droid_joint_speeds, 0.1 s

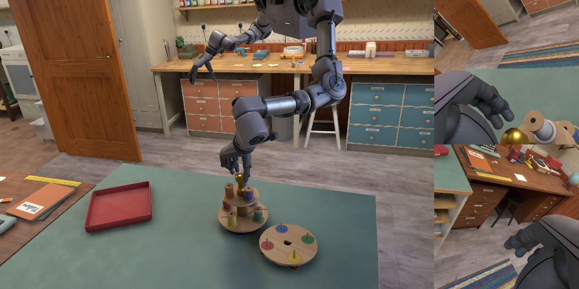R joints -33 53 139 18 -62 43, 350 -360 276, 0 0 -100, 100 0 0, 96, tips 15 -12 123, 26 105 124, 5 106 125, -16 106 122, -40 102 103. L joints 18 40 76 75 -94 -84, 456 454 192, 0 0 -100, -20 98 0, 47, tips 15 -16 124, 23 -78 125, 5 -78 125, -11 -40 67, -27 -38 59. Torso joints 631. Base. Camera 747 1323 763, -22 -86 -45, -95 29 -9

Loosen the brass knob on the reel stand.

[0.00, 0.01, 0.00, 0.00, 0.01, 0.01, 0.00, 0.000, 0.000, 0.000, 0.000, 0.000, 0.000, 0.000, 0.000, 0.000, 0.000, 0.000, 0.000, 0.000, 0.000, 0.000, 0.02, -0.05, -0.10, -0.06, 0.03, -0.08, 0.51, 0.000, 0.000, 0.000, 0.000, 0.000, 0.000, 0.000, 0.000, 0.000, 0.000, 0.000, 0.000, 0.000, 0.000, 0.000, 0.000, 0.000, 0.000, 0.00]
